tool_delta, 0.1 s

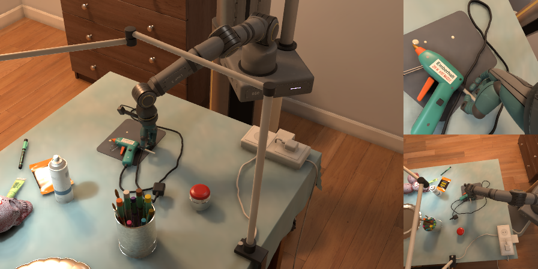R -166 1174 1295, -18 83 -53, 38 56 74, 5, tips 15 26 91, 15 52 92, 6 36 62. Camera 1188, 1 65 76, 100 -2 0

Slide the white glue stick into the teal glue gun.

R500500498500500500502t500497500i500503500m500500499
